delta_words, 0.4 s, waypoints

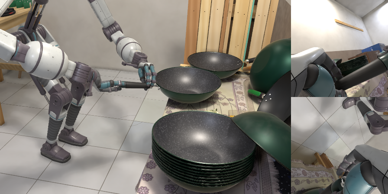R -119 676 1429, 92 18 34, -37 62 69, 44, tips 22 26 153, 30 90 155, 5 91 154. L 22 695 1481, 10 61 -79, -39 75 53, 23, tips 22 -37 153, 29 -80 155, 6 -81 154. Base. Camera 1347, 1 46 89, 100 -2 0

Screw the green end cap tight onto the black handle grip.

R down 1 near 2 tipnear 13 ccw 2 tipright 4 close 1t500500500i500500500m500499500 L right 0 close 15t503480494i500514496m500505498 B500500500
